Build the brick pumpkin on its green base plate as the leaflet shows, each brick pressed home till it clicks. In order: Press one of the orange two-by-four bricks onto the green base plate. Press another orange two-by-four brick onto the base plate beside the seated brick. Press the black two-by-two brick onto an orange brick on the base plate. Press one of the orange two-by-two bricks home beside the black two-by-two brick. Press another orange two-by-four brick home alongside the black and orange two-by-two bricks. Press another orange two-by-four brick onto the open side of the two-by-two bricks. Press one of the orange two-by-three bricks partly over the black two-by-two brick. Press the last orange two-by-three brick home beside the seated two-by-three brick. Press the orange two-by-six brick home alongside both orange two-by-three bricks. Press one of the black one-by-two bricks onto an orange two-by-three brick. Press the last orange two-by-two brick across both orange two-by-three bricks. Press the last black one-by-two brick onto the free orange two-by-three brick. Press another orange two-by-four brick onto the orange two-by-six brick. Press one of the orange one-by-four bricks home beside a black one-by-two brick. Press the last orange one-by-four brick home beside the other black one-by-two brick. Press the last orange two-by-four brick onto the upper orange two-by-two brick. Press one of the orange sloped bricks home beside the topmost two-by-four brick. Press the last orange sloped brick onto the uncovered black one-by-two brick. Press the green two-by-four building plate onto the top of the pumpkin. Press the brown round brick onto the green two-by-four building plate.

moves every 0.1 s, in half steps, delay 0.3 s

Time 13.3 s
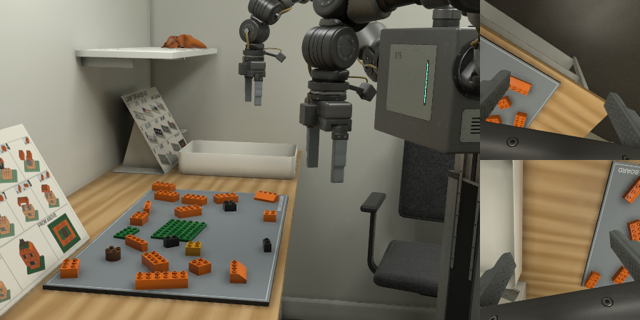C511 R508549711500600500523500403110e560455737 L537557506500600500523500403110e586473472

hold
R500506500 L500506500
R500520500e500518500 L500520500e500520500
R500536500e500536500 L500536500e500536500
R500544500e500546500 L500544500e500546500
R500540500e502542501 L500540500e502542501
R500528500e503532499 L500528500e502530501
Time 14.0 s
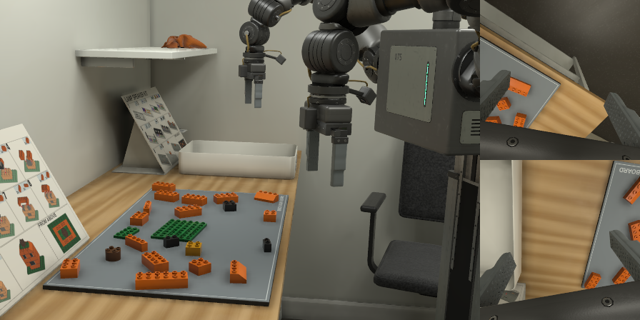C511 R509551711500600500523500403110e560456737 L537560506500600500523500403110e585475472

hold
L500502500
hold
hold
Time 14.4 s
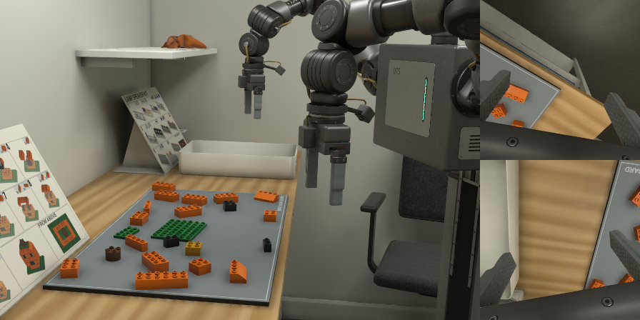C511 R508559711500600500523500403110e560464737 L537567506500600500523500403110e586483472

hold
hold
B507500500
B522500499
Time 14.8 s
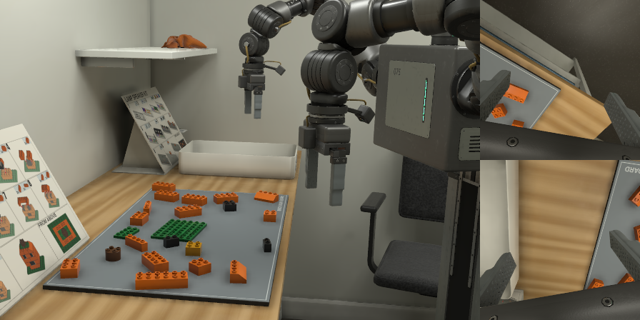C511 R508558711500600500523500403110e560465737 L537567506500600500523500403110e585483472

B537500499
B546500499
L490506498 B546500499
B537500498
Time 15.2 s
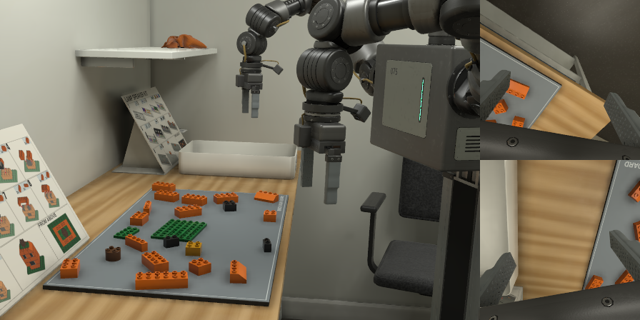C511 R504558710499600500523500403110e557465736 L532566505499600500523500403110e582483471

B521500499
B506500494
B499500482
R507498503 B498500464
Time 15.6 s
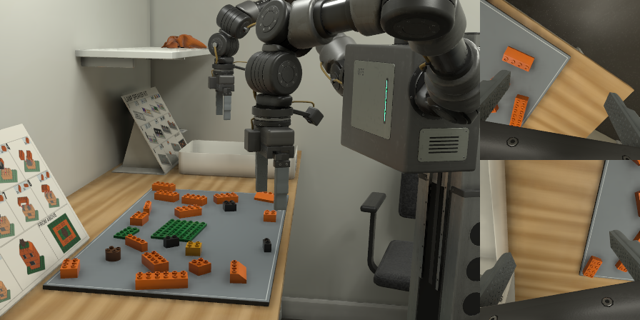C511 R485559705501600500523500403110e539465732 L512568501501600500523500403110e563483467

L496500503 B499500449
L493502506 B500500438
R500502504 B501500433
L501498503 B500500437
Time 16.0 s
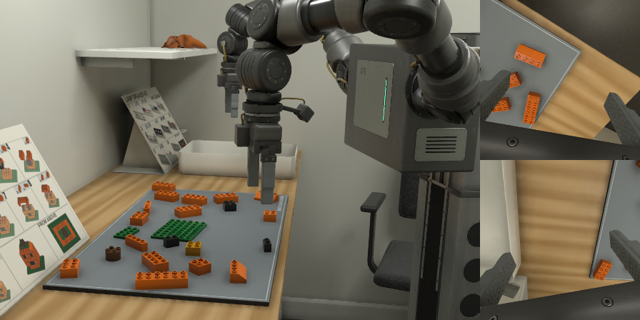C511 R494558714500600500516500401110e544465736 L506567508500600500516500401110e555483470

B500500445
L502500496 B500500457
R497498496 B500500472
R495500496 L500502496
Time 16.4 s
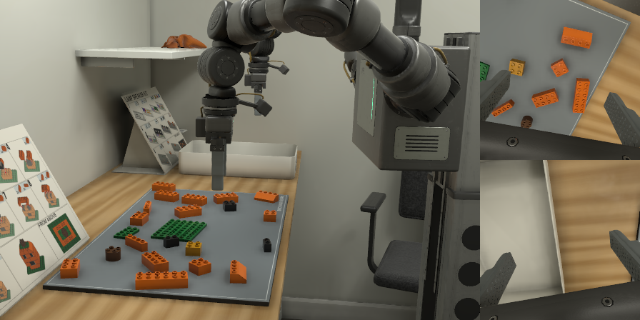C511 R518559737500600500495500400110e575465747 L487567533500600500495500400110e524483486

hold
hold
L501500498
hold
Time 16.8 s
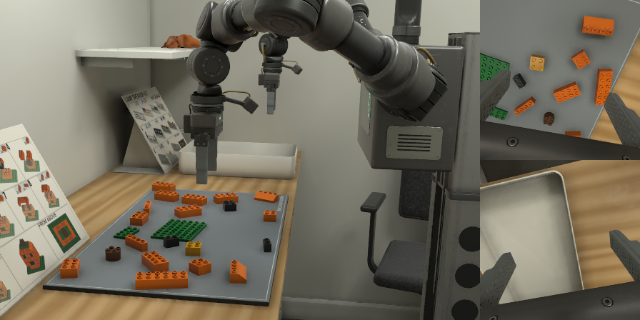C511 R524559741500600500490500401110e583465749 L483567538500600500490500401110e518483490

hold
hold
hold
hold
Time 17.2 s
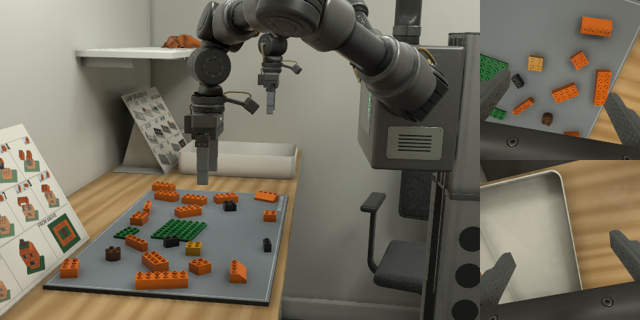C511 R524559740500600500490500400110e582465749 L484567538500600500490500400110e519483490

R502500501
R503500504499502502500
R506500507496502503500
R509498509494504504500
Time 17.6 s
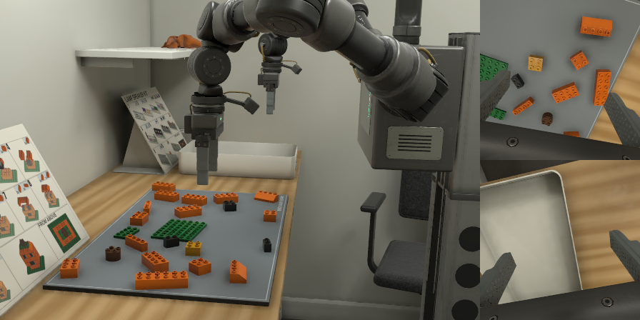C511 R524559740500600500490500400110e582465749 L484567538500600500490500400110e519483490

R512500512494506504500
R512500512493506506500
R514504513490506507500e540520519
R514504513487508509500e545524521
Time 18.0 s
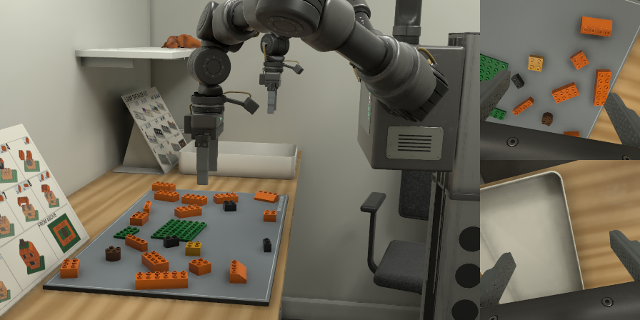C511 R526558742498600497487497401110e586467751 L484567538500600500490500400110e519483490

R516508512484508510500
R515512509484506510500
R515516505482506509500
R509518500481506511500
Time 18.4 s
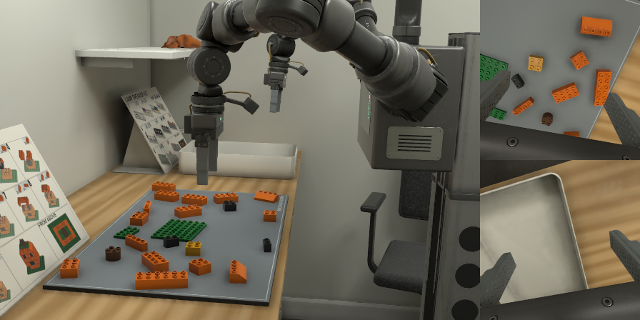C511 R528559744492599490483489402110e592470754 L484567538500600500490500400110e519483490

R505522494479504512500
R501526485476500513500
R495528478474498514500e531580528
R487528467474496514500e523584526
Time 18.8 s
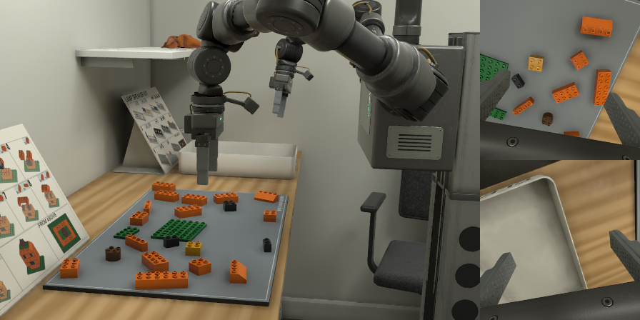C511 R530562745484596478481475405110e602480760 L484567538500600500490500400110e519483490

R478528457474492514500e510588525
R471526449473488516500e495588520
R463522438473486516500e483592518
R458516429474482517500e469590514
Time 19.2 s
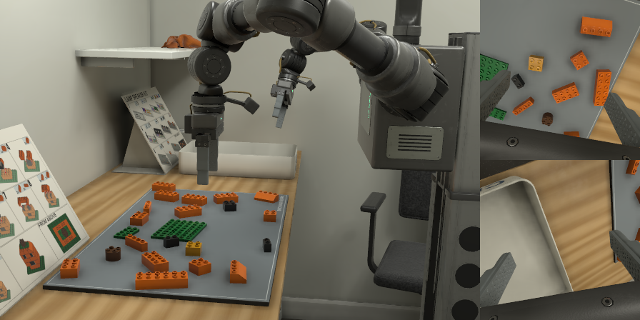C511 R529568740475588460486456411110e609496765 L484567538500600500490500400110e519483490

R451510420477478516500e453584511
R449504412479474517500e440576505
R447500405480472515500e427566501
R447496400484468515500e414552495
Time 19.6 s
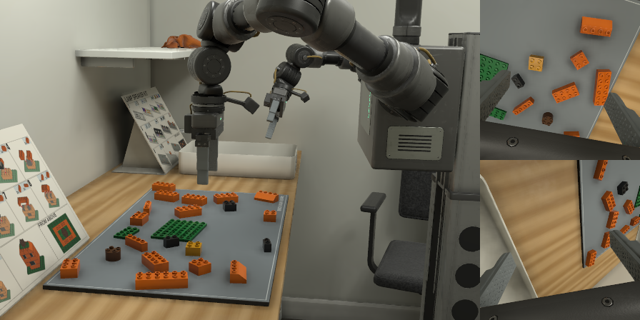C511 R521572727471576442502440420110e606514769 L484567538500600500490500400110e519483490

R448494394489464515500e399540488
R454494390494462513500e391526482
R459494386499460513500e384512474
R465496391506460511500e381498466
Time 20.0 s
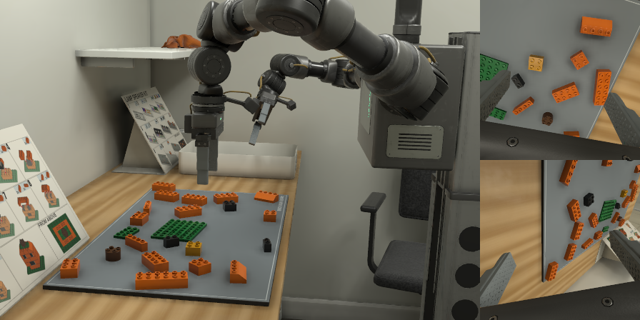C511 R511572708478566428524432431110e591528769 L484567538500600500490500400110e519483490

R473498397512460512500e379484461
R479498404519458511500e380462450
R483498415523458513500e389446444
R487498430527462513500e401436443
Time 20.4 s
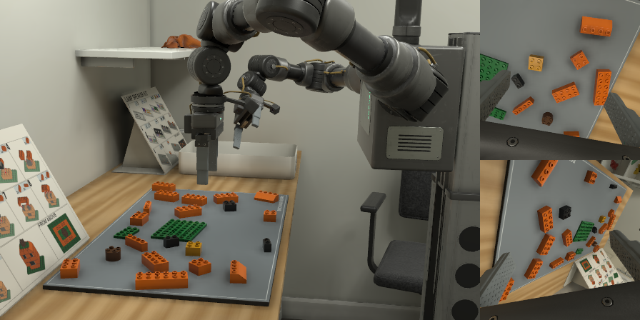C511 R502571685494565424548435441110e568531764 L484567538500600500490500400110e519483490

R490498442530464512500e411426436
R489496457532466513500e422420435
R489494473533470513500e437416433
R488494483535474514500e449414434
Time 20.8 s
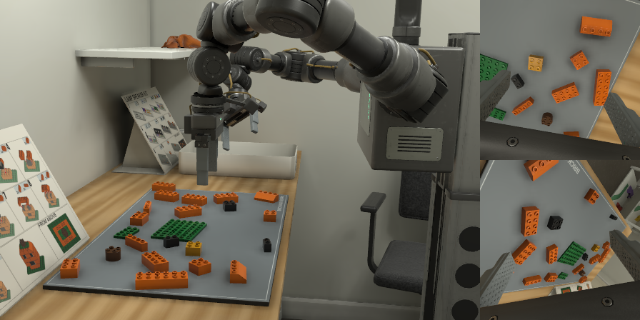C511 R499571669508577436569450448110e545521754 L484567538500600500490500400110e519483490

R487490494535476514500e461410433
R486488502533478513500e471416435
R484486510533482513500e480422440
R484484515532486513500e485428442
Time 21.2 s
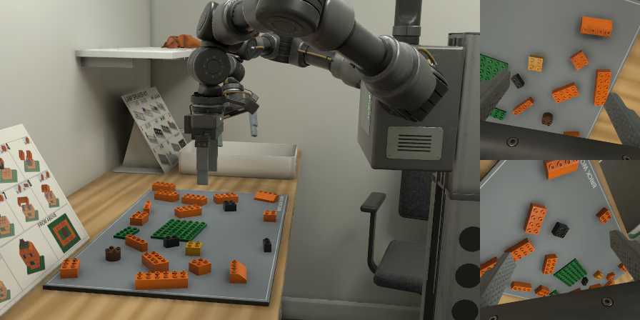C511 R496570663511590458583468454110e532505740 L484567538500600500490500400110e519483490

R484482519530488512500e492434446
R484482519524490509500e498444453
R485482517523492508500e500450458
R488482516519494507500e501458465
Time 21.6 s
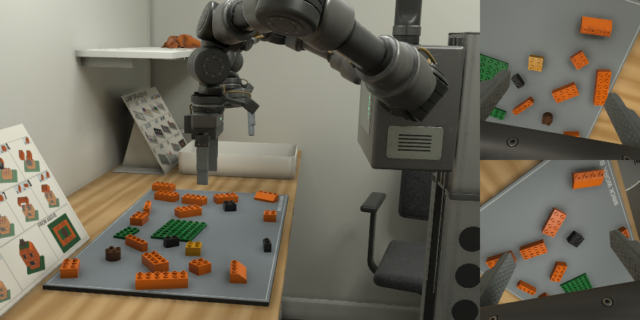C511 R493567666506598483591488460110e527486726 L484567538500600500490500400110e519483490

R491486514514496507500e502468472
R492488512511498505500e504478482
R497494507507498503500e501486487
R498496504
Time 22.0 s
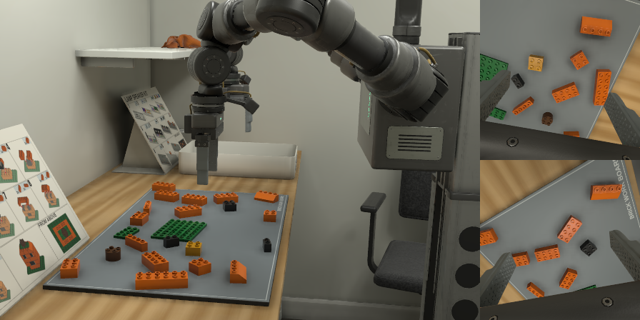C511 R491564669502600496593497463110e527478719 L484567538500600500490500400110e519483490

hold
hold
R495524502500500500460 L495510524500508500460
R489552504501500498460 L489522552500516500460
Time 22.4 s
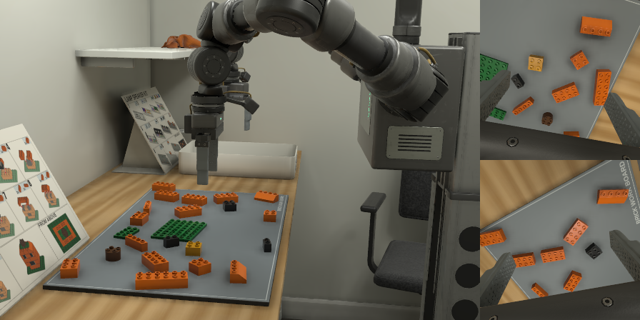C511 R490563670500600500593500464110e527475717 L484567538500600500490500400110e519483490

R478586505501500498460 L481536582500526500460
R465604508500500500464 L477542600500532500465
R455612512e459572488 L475546610500534500500e440514595
R445604514e462568482 L478546609500534500500e444516600
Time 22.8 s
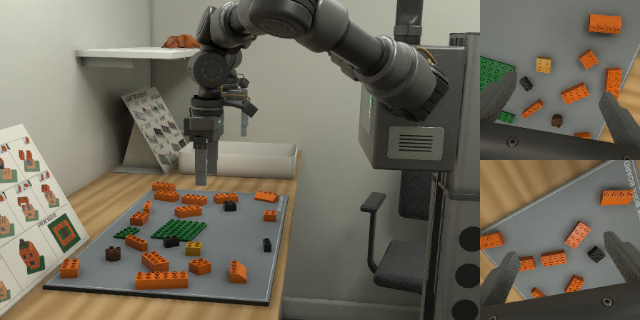C511 R489569671500600501593500464091e525478717 L483570544500600500483500401089e515484494

R431592516e464566474 L479546607502534501500e451522601
R416578518e464564463 L479546607502536501500e457526601
R399560523 L477548606502536501500
R389542525e466560444 L478548609500536500500
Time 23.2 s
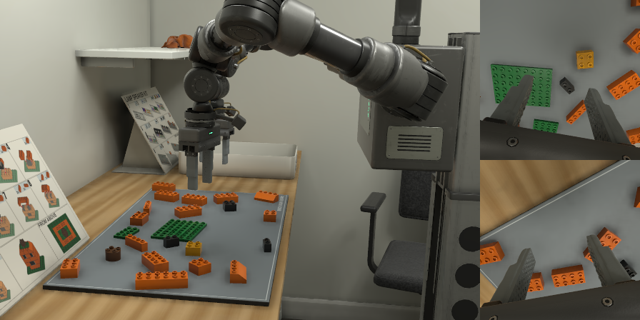C511 R479591673501600500593499464062e517492714 L478579566500600500460500408061e504487512

R394522523e468558436 L476546608500534500500
R407512520e471556429 L478546609502534501500
R425504518e478546430 L478546609501534503500
R443500513 L478544603501534503500
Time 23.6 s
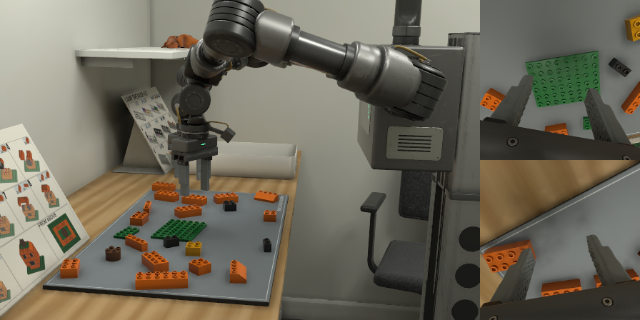C511 R459602678501600500593499464062e510505705 L473589588501600500438500421061e496493533

R458496509 L479540596502532501500
R473496505 L482534580500526500500
R487498500 L488526558499518502500
L493514534501512503500
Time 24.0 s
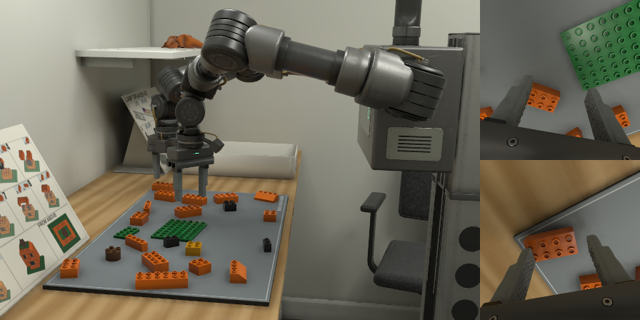C511 R445604681501600500593499464062e505515691 L469598609500600500421500438061e493500557

R500498500 L498506514
hold
hold
hold
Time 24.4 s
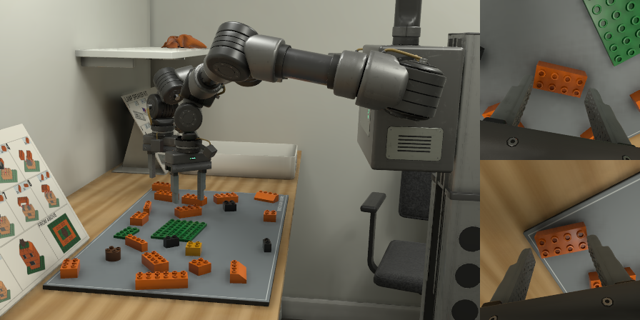C511 R442603682500600500593500464062e504517685 L466603620500600500415500448061e495506571

hold
L499512497
L499524497
L501526498e500510509
L500518500498500499460e501506507
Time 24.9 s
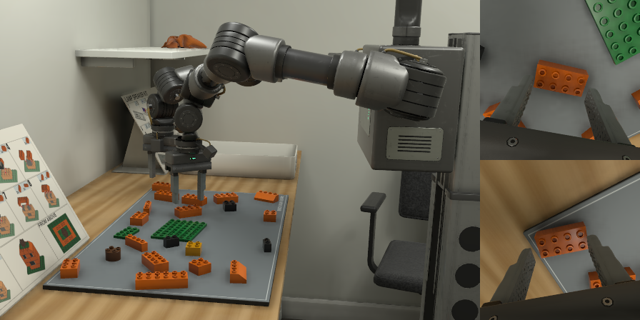C511 R442603682500600500593500464062e504517685 L466604620500600500415500448061e495507571

L502508501500500500460
L502502501500500500460
L500502500500500500490
L500500500500500500490
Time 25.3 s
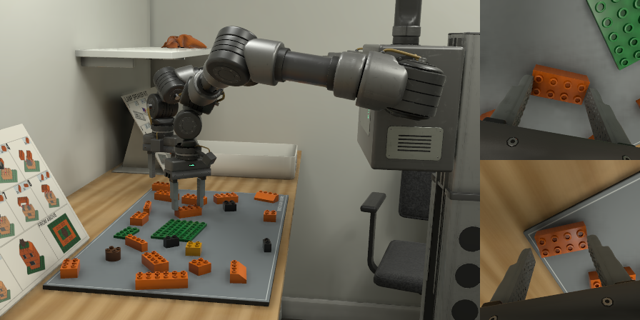C511 R442603682500600500593500464062e504517685 L466608620500600500415500448059e495509572

L500494500500500500490
L501486498500504500500
L501482487500526500500
L501484474500550500500
L502484459500576500500
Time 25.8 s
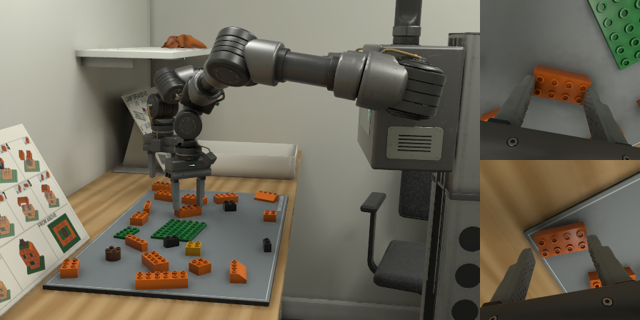C511 R442603682500600500593500464062e504517685 L466607620500600500414500448056e495508572

L503484451500592500500e496468456
L503488446500600500500e493480448
L503494446500602500500e492490450
L502498448498604499500e494492451
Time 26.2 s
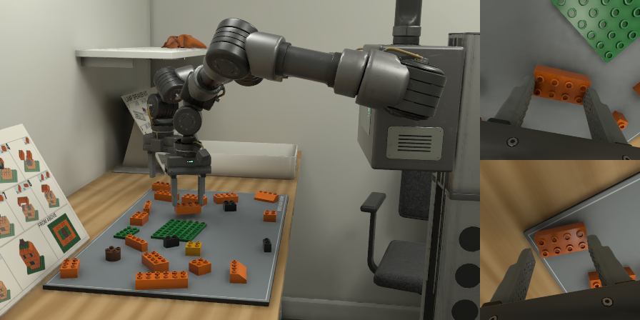C511 R442603682500600500593500464062e504517685 L467604615500600500403500477056e495504568

L502500448498604499500e495496449
L505500447500606500500e496496452
L503500446500604500500e498496448
L503498446500604500500e498500448
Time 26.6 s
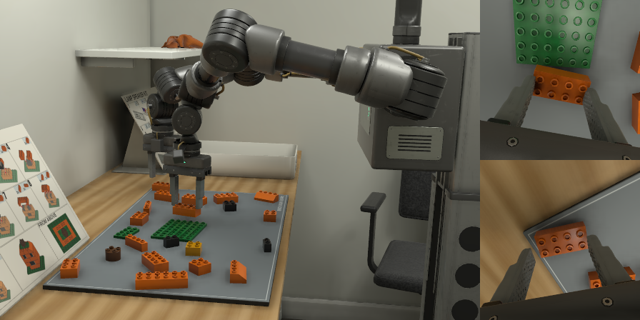C511 R442603682500600500593500464062e504517685 L467602605500600500411500546056e493500558

L504500449500602500500e500498453
L503502455500590500500e501500456
L503504461500574500500e500506462
L501502474500552500500
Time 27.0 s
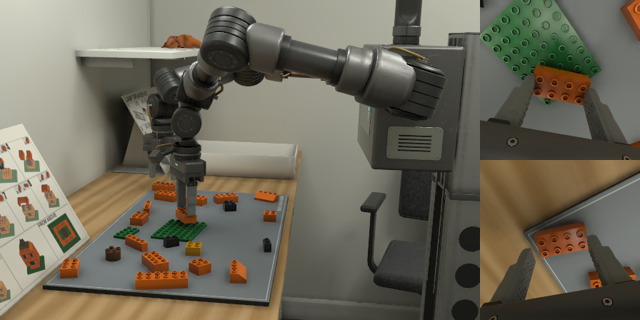C511 R442603682500600500593500464062e504517685 L468602594500600500465500594056e493500547

L501502485500532500500
L501500494
L501500498500504500500
hold
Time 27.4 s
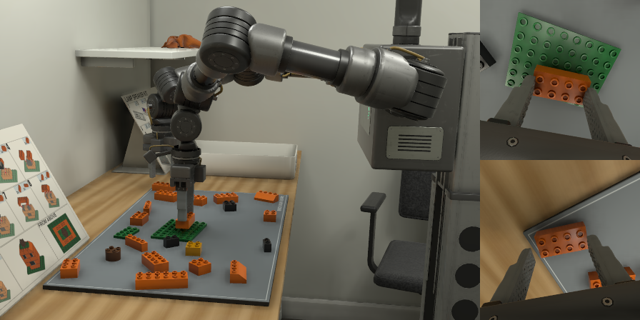C511 R442603682500600500593500464062e504517685 L468603586500600500518500598056e493500539

hold
L502506501
L504510500
L504510500
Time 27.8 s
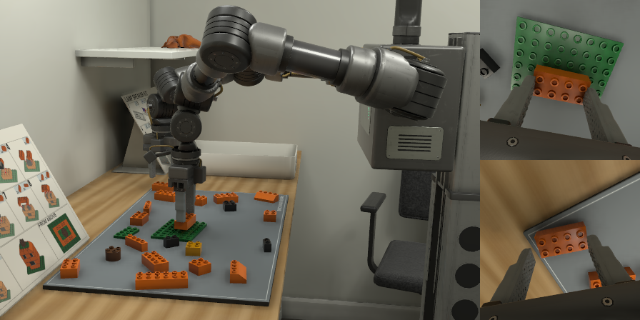C511 R442603682500600500593500464062e504517685 L468603585500600500524500597056e493500539

L502506501
hold
hold
hold
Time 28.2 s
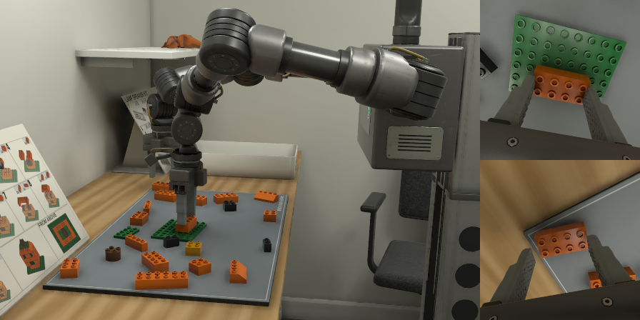C511 R442603682500600500593500464062e504517685 L469605585500600500523500597056e493501539

L498500499
L499500497
L501502498
hold
L502504501
L502512501
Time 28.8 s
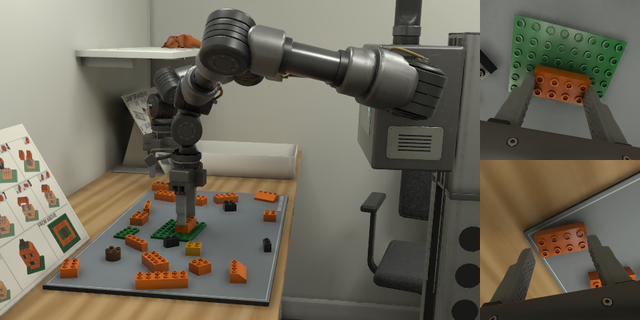C511 R442603682500600500593500464062e504517685 L469605585500600500523500597056e493501539

L502520501
L500526500
L500532500e494532499
L500536500e494536495
L502538501e494536499
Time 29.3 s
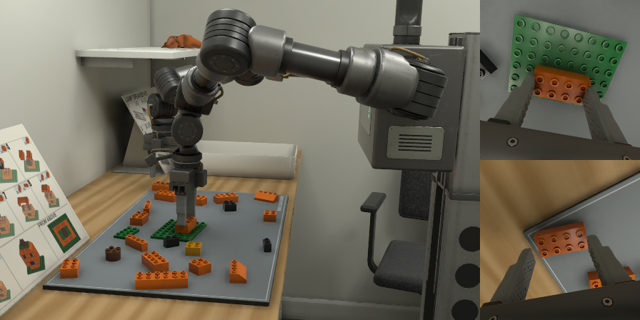C511 R442603682500600500593500464062e504517685 L469605585499600500523500597056e493502539

L502540501e495534497
L502538501
L502522501
L502504501
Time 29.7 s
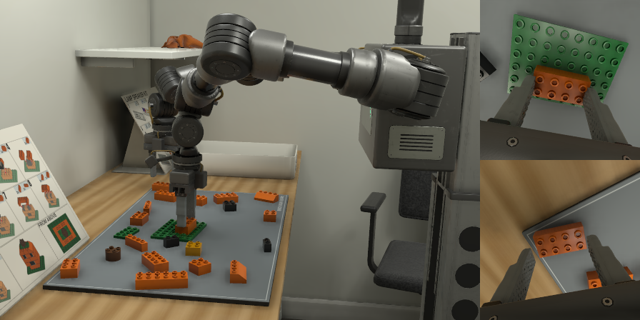C511 R443603682500600500593500464062e504517685 L469606585499600500523500597056e492505538

L502502501
L502500501
hold
hold
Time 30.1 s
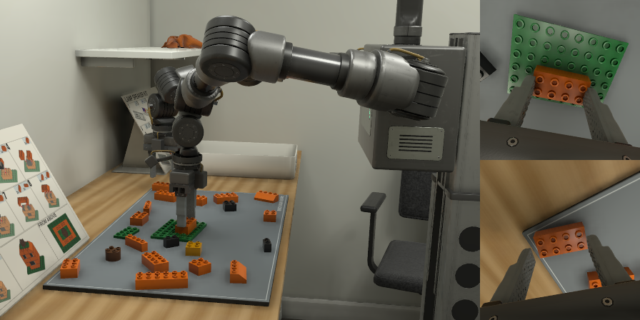C511 R442603682500600500593500464062e504517685 L469606585499600500523500597056e492505538

hold
R501514498 L500500500500500500510
R504526495
R504528495
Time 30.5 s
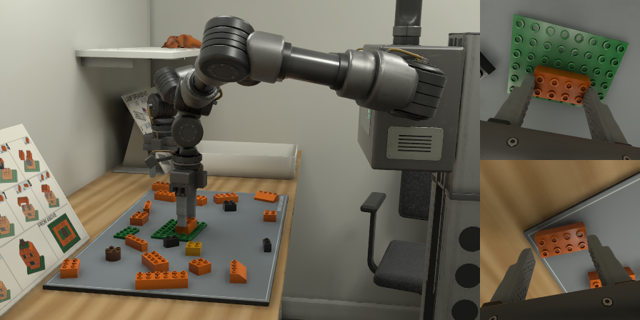C511 R442603682500600500593500464062e504517685 L469606585500600500523500597056e492505538

R501518498500500500460
R500510500500500500460
R500504500500500500460
R500504500500500500490
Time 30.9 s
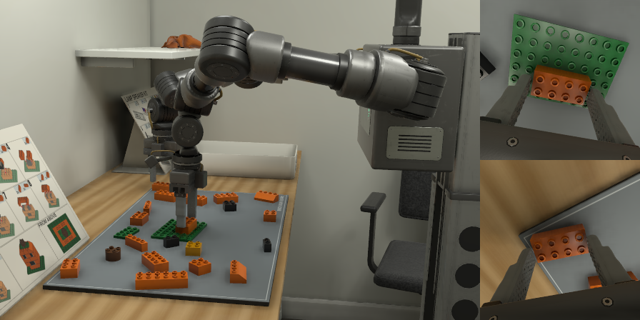C511 R443607681500600500593500464062e504519685 L469606585500600500523500597066e492504538

R500502500500500500490
R500494500500500500490 L500492500
R502484496500496500500 L500482496500504500463
R508472473500480500500 L496478476500524500500
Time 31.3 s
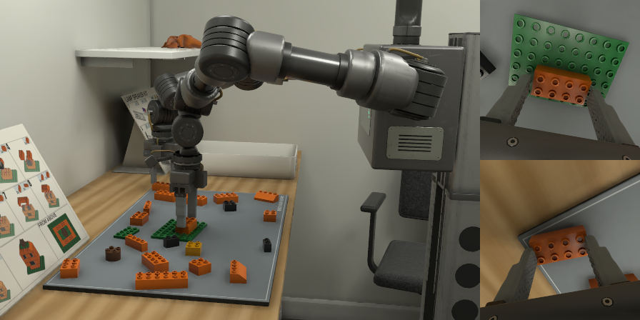C511 R443608681500600500593500464057e504520685 L469606585500600500523500597066e492504538

R519464445500460500500e502462505 L494478451500550500500
R529466414500436500500e503458495 L494478424500574500500e514480436
R535472393500420500500 L492474408500588500500e519482423
R538482381500410500500 L491476412498586499500e520488425
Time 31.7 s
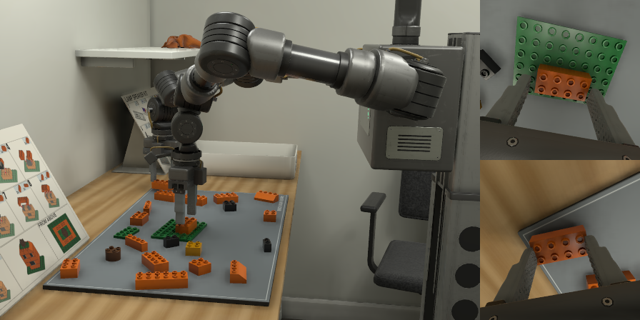C511 R443605679500600500595500469057e504517685 L468603584499600500529500596061e493502536

R540492377500408500500 L493480426498574499500e518490442
R540496377499406497500 L496486452498552499500
R538496381499410497500e503488433 L498490472500530500500
R535498393498420499500 L499496488
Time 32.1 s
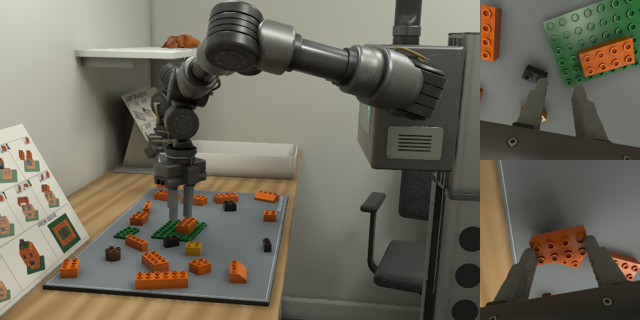C511 R449599659500600501598500520057e504508682 L467598567499600500575500566029e496498522

R530498412500432500500 L500500496500504500500
R520498439500452500500
R513498464500472500500
R504500486
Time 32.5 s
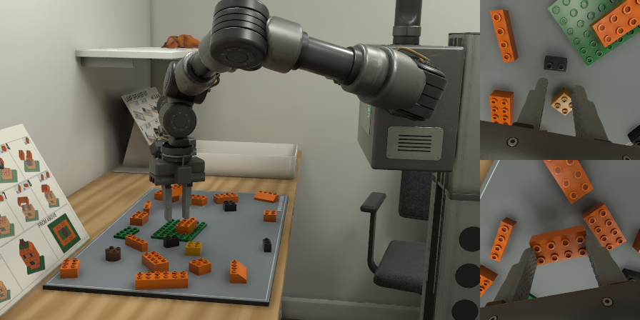C511 R457599636500600500568500573057e505505669 L466596560500600500590500545029e498497516

R502500496498496499500
hold
hold
hold
